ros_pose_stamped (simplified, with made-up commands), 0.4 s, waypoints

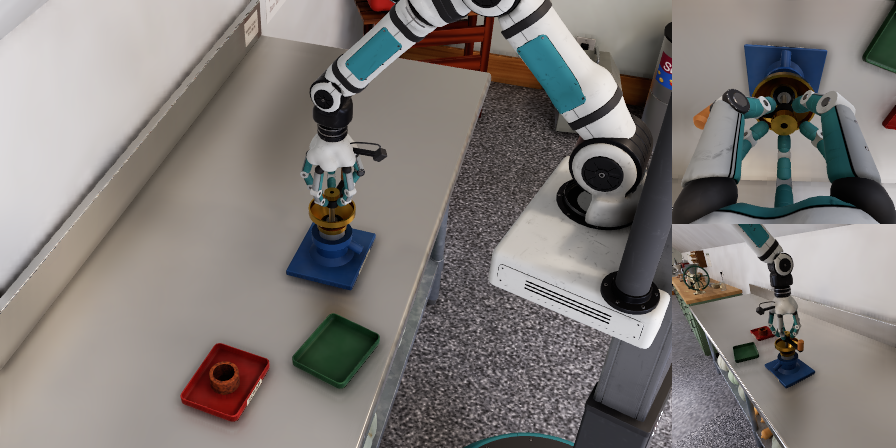R 582 61 185, 0 0 -100, 59 81 0, 42, tips 0 -29 146, 28 -9 146, 17 24 146, -17 23 147, -27 -9 147. Base. Camera -194 1241 1335, 41 -63 -66, -84 -55 0
pose: {position: {x: 0.5816, y: 0.0606, z: 0.1851}, orientation: {x: 0.311, y: 0.950, z: 0.000, w: 0.002}}
gripper: {position: 0.0418}
thumb: {thumb_x: 0.0000, thumb_y: -0.0292, thumb_z: 0.1464}
index: {index_x: 0.0276, index_y: -0.0087, index_z: 0.1464}
middle: {middle_x: 0.0170, middle_y: 0.0235, middle_z: 0.1462}
ring: {ring_x: -0.0166, ring_y: 0.0232, ring_z: 0.1468}
little: {little_x: -0.0275, little_y: -0.0088, little_z: 0.1465}
base: {forward: 0.0000, left: 0.0000, turn_left: 0.000}

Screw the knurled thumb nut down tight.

pose: {position: {x: 0.5817, y: 0.0608, z: 0.1854}, orientation: {x: -0.119, y: 0.993, z: 0.000, w: 0.001}}
gripper: {position: 0.0420}
thumb: {thumb_x: 0.0000, thumb_y: -0.0289, thumb_z: 0.1464}
index: {index_x: 0.0269, index_y: -0.0080, index_z: 0.1462}
middle: {middle_x: 0.0171, middle_y: 0.0236, middle_z: 0.1461}
ring: {ring_x: -0.0167, ring_y: 0.0234, ring_z: 0.1469}
little: {little_x: -0.0276, little_y: -0.0088, little_z: 0.1465}
base: {forward: -0.0001, left: -0.0001, turn_left: 0.000}
